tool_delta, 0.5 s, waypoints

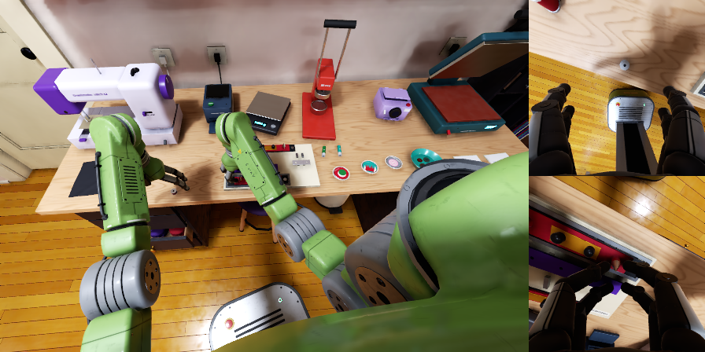R -94 650 438, -7 99 12, -86 0 -52, 17, tips 18 -17 146, 18 16 146, -18 13 146, -18 -13 145. L -323 601 340, 0 100 0, 93 0 37, 126, tips 18 74 147, 18 -74 147, -18 -74 147, -18 74 147. Camera 696, 0 84 55, 100 0 0

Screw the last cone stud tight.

R510515498481499366502t500500500i500501500m500503501r500496501 L500500500
